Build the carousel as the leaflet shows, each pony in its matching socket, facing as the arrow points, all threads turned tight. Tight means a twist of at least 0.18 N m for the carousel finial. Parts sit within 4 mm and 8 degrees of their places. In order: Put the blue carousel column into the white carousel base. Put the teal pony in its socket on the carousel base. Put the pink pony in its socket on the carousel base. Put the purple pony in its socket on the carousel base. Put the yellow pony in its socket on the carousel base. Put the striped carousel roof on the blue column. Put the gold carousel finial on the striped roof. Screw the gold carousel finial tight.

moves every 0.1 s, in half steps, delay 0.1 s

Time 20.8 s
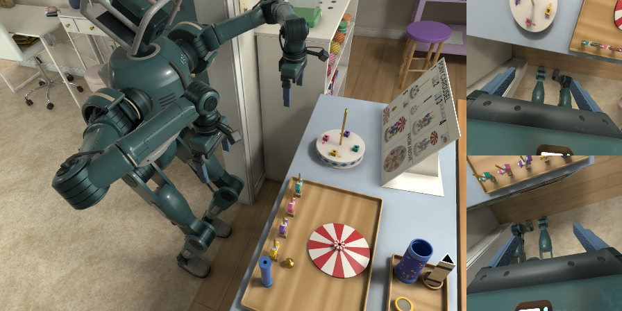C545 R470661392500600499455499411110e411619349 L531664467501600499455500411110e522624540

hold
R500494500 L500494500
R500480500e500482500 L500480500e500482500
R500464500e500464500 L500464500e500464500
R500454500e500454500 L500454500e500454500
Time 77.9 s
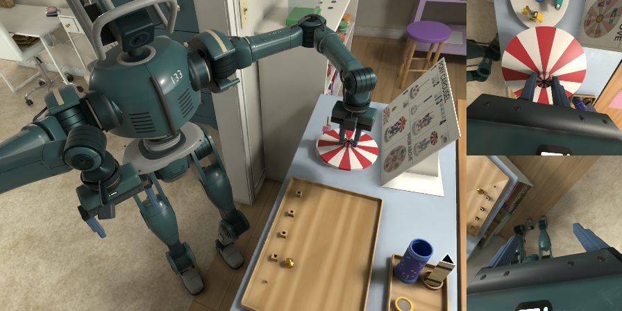C545 R426646343499600499415499447110e353604336 L568678429500600498586499450029e545626502

L523456608503508500500
L524458607503506500500
L524462604500506500500e453514558
L524476604500506500500e454520553
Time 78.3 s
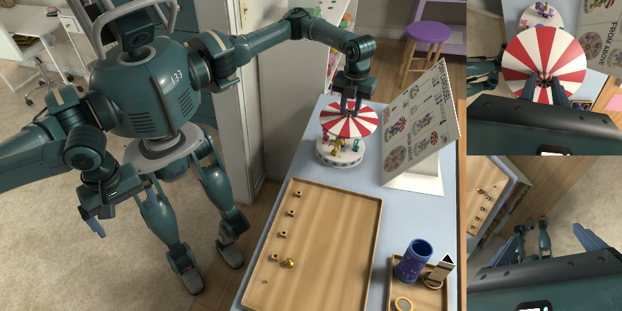C545 R426646343499600499415499447110e353604336 L573668455501600498583498444029e536628517

L521496597500506500500
L514526564
L507544528
L501532506
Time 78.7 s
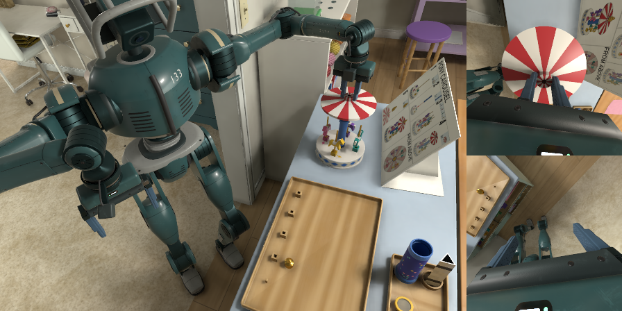C545 R426646343499600499415499447110e353604336 L576674466500600499582499443029e529630524

L500510500
hold
hold
hold
L499508502502502501500
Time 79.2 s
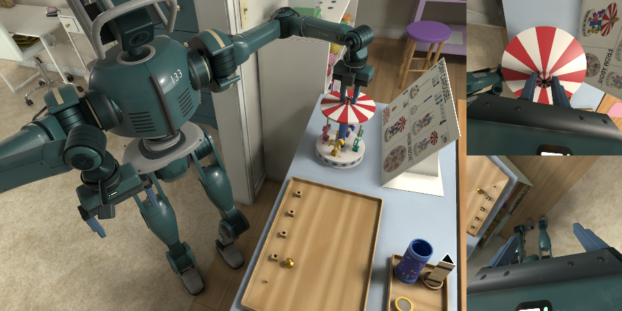C545 R426646343499600499415499447110e353604336 L576675466501600498582499443029e528630525

L498514503
L499516502
L500516500
L500524500
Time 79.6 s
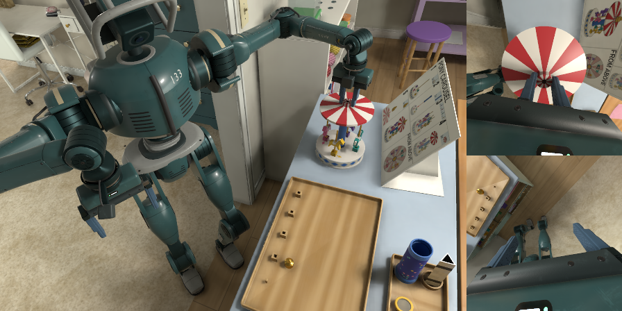C545 R426646343499600499415499447110e353604336 L576678467500600499582499442029e528630525

L499532502
L499536502
L499536502
L500528500
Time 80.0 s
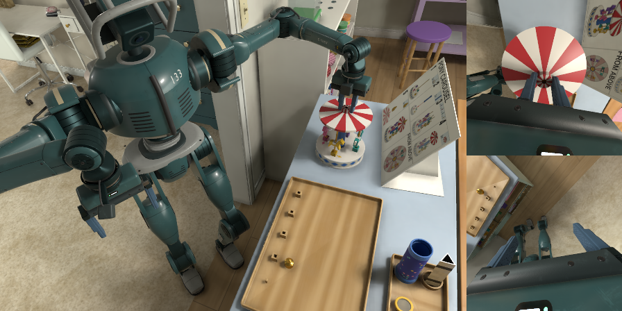C545 R426646343499600499415499447110e353604336 L576686467500600499581499442029e528630525

L499520502
L499510502
hold
hold
L499504502500500500519
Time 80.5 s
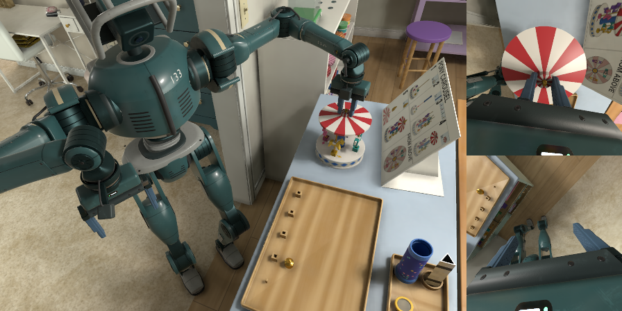C545 R426646343499600499415499447110e353604336 L576688467500600499582499442029e528629525

hold
hold
hold
hold
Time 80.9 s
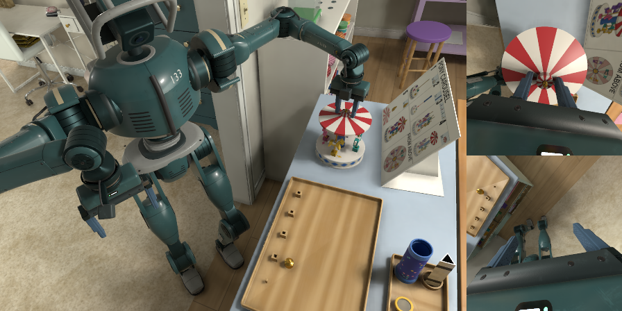C545 R426646343499600499415499447110e353604336 L575689467501600499582499442048e528629525

hold
L496476492499498502500e501510498
L490458480499494502492
L475474448500482500500
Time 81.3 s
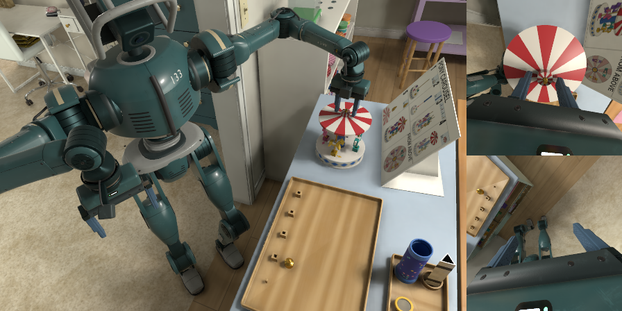C545 R426646343499600499415499447110e353604336 L574683464500600498584499445040e528631525

L456504419502472501500
L449518403502466501500
L449520403500464500500
L447520404500464500500
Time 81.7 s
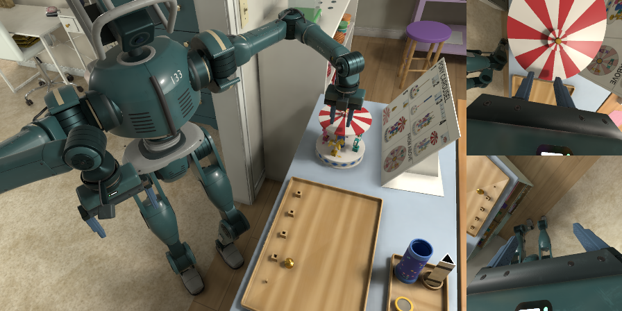C545 R426646343499600499415499447110e353604336 L564686446500600499594500465040e536628516

L447520404499464502500
L449520403499464502500
L449520403500464500500
L447520404500466500500
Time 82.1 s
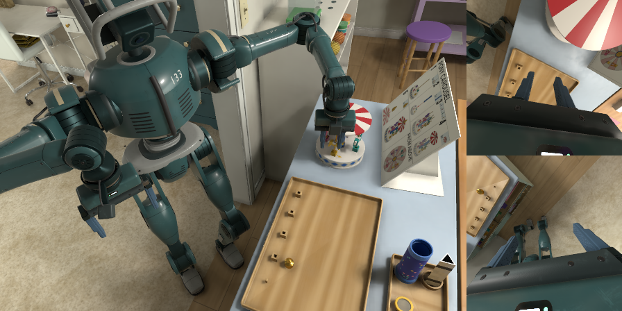C545 R426646343499600499415499447110e353604336 L553691425500600499600500491040e546627499

Re500500500 L447518404499466502500e533492404
L449518403499464502500e528490398
L449518403498464499500
L447522404498464499500
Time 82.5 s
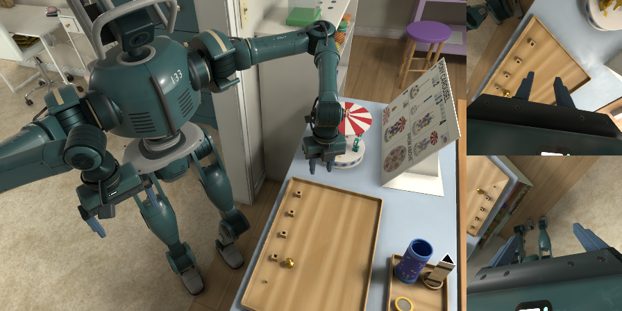C545 R426646343499600499415499447110e353604336 L541695404499600499599501517040e552626477

L449520403500464500500
L449520403499464502500
L449518403499464502500
L447518404500466500500e479508393
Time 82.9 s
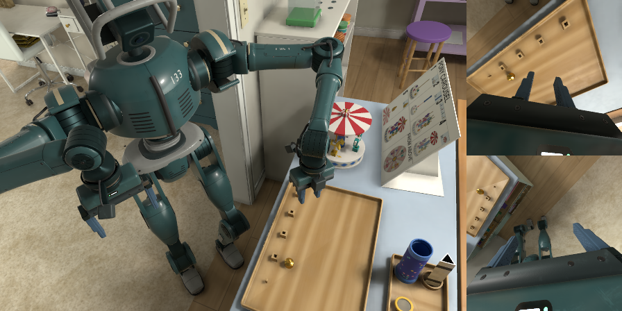C545 R426646343499600499415499447110e353604336 L530699383499600499591502542040e552628454

L449520406498466499500e470510394
L451530407498466499500e464516402
L454540412500468500500
L462562428500474500500
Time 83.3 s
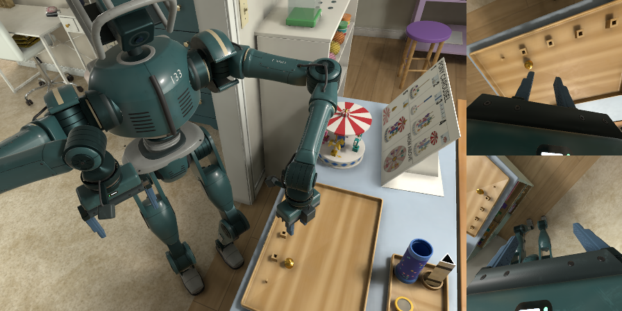C545 R426646343499600499415499447110e353604336 L518707361499600500576501565040e544632431

L472580448497480500500
L485578473
L496560489498496499500
L501534498
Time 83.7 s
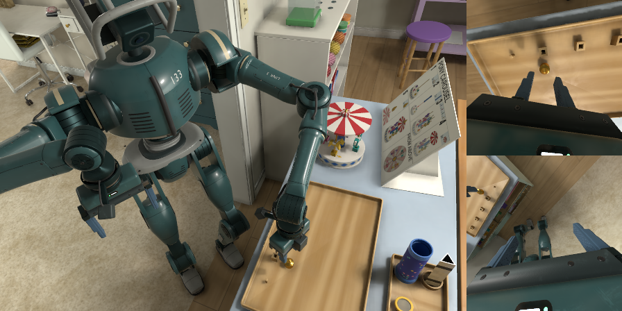C545 R426646343499600499415499447110e353604336 L515721355499600499571501571040e537641423

hold
hold
hold
hold
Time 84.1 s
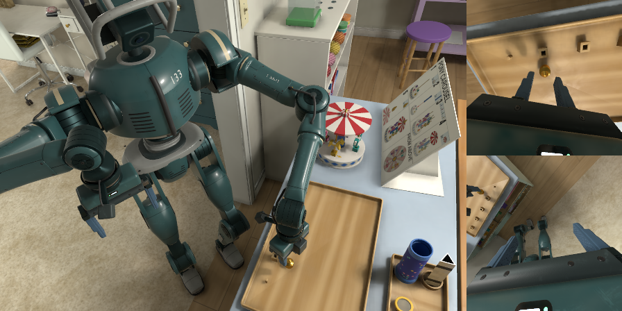C545 R426646343499600499415499447110e353604336 L515722355499600499571501571040e537641423

L502518501
L503534502
L503542502501500498500
L500540500
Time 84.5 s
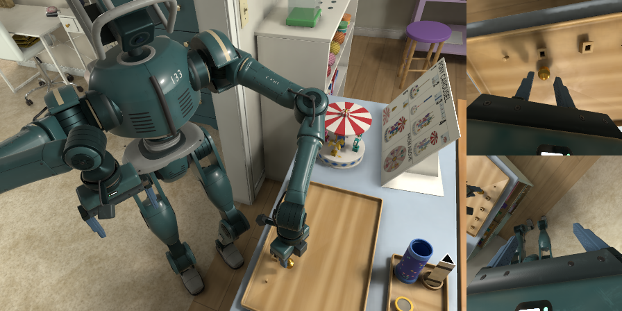C545 R426646343499600499415499447110e353604336 L516729356500600499571501571040e536644422

L498534499
L500524500
L500512500
hold
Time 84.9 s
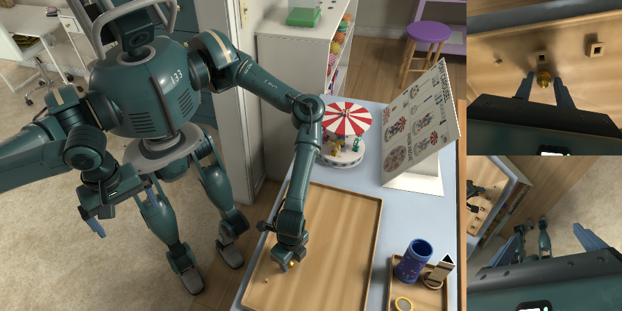C545 R426646343499600499415499447110e353604336 L516733356500600499570501571040e534647422

hold
L500500500500500500460
hold
hold
hold
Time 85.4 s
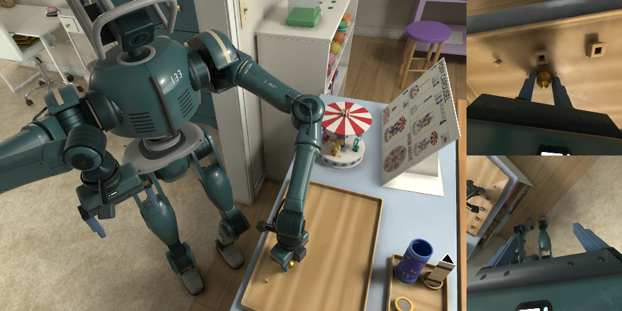C545 R426646343499600499415499447110e353604336 L516733356500600499570501571026e534647422

hold
hold
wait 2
L502472504
L507446510500494500500
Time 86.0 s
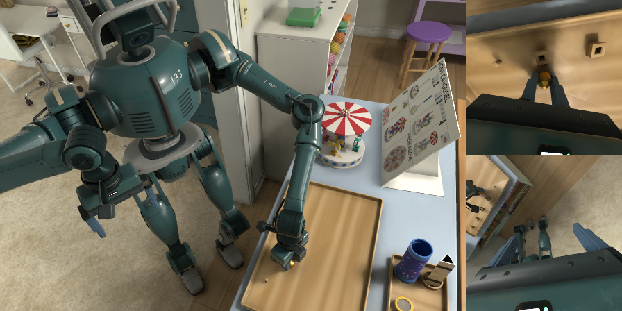C545 R426646343499600499415499447110e353604336 L516730356500600499570501571026e535646422

L524436538500478500500
L538444572500462500500
L546450588499452502500e556460591
L549452590502450501500e546462591
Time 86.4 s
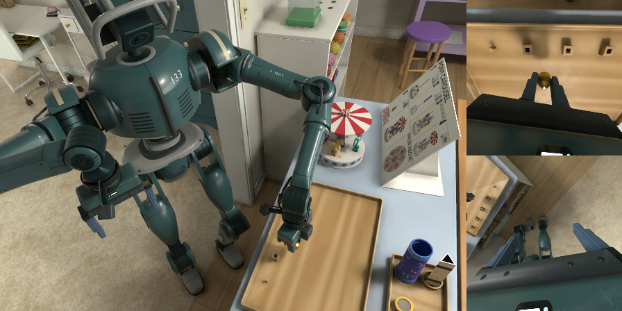C545 R426646343499600499415499447110e353604336 L524718371500600498547502588026e545638436

L549454590502450501500e539464598
L551454592502450501500
L549454593502450501500
L548452592502452501500
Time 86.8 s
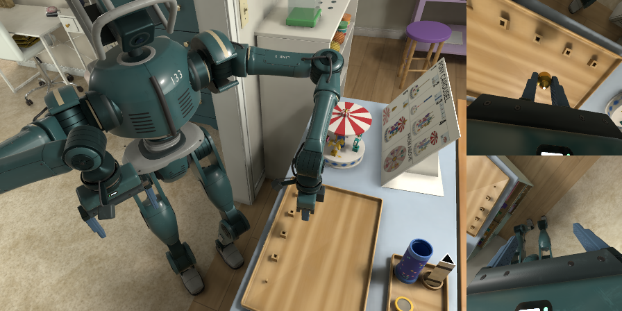C545 R426646343499600499415499447110e353605336 L533709388500600498516502599026e552631458

L549452590502452501500
L551454592502450501500
L551454592502450501500
L551454592502450501500
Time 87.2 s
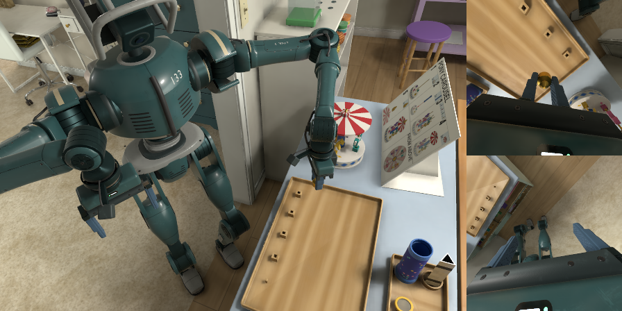C545 R426646343499600499415499447110e353605336 L545697411500600498475502597026e552628482

L549452590500450500500
L549452590503452500500
L549452590503452500500
L548454589502452501500
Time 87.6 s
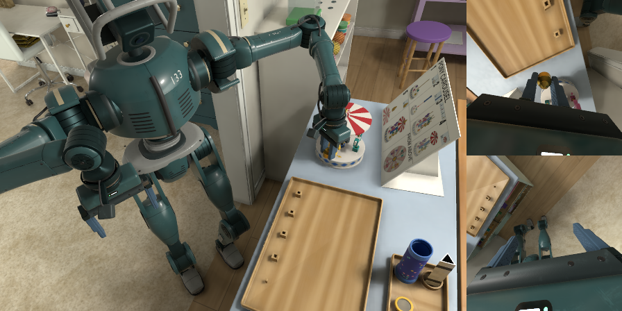C545 R426646343499600499415499447110e353605336 L555688428500600499446501584026e545627503

L549454590500450500500
L550454589500450500500
L550452589500452500500
L549452590502452501500e462514544
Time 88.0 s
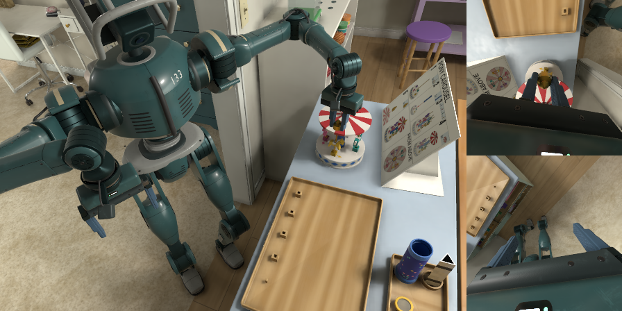C545 R426646343499600499415499447110e353604336 L566678447500600498419502559026e535628517

L548454589502452501500e468516536
L547460584501454498500e474510528
L534486561501466498500e482504517
L519512537502480501500e490502510
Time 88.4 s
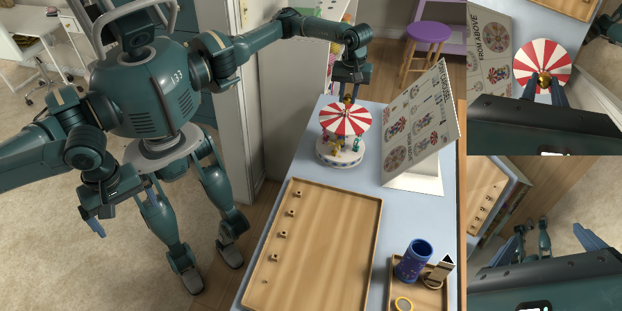C545 R426645343499600499415499447110e353605336 L575671465500600498404501528026e529630524

L511514516e494504505
L504506505501498498500e500500500
Le500496500
L498500499
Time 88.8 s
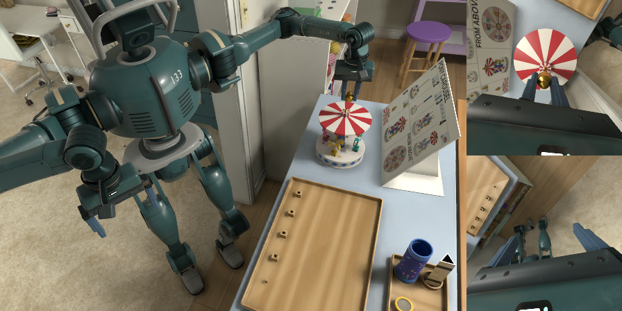C545 R426646343499600499415499447110e353605336 L576673467501600499403501526026e529630524

hold
hold
L498520499
L497538498
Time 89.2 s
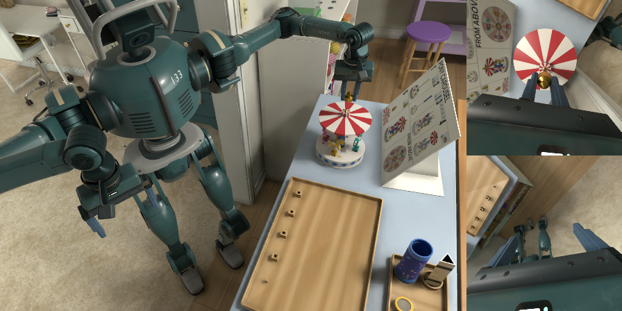C545 R426646343499600499415499447110e353605336 L576674467501600499403501526026e528630524

L498542499
L500534500
L500524500
L499516502
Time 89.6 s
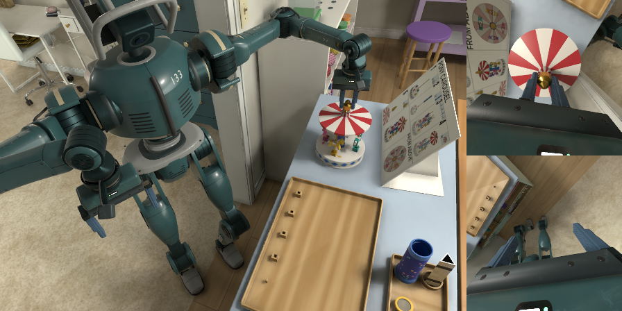C545 R426646343499600499415499447110e353605336 L576682466501600499403501526026e528630525

L499514502
L500514500
hold
hold
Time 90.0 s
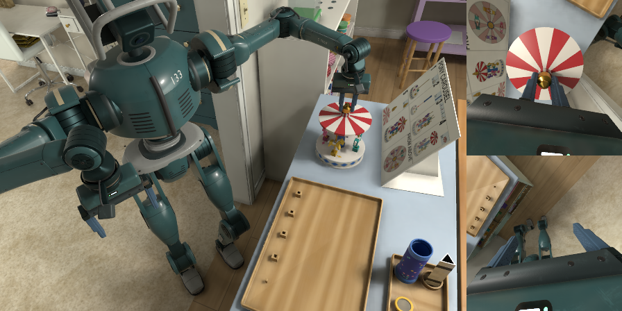C545 R426646343499600499415499447110e353604336 L576684466501600499403501526026e528630525

hold
L498504499500526500500e501506498
Re499494502 L498504499500554500500
L498504499501580498500e501502498
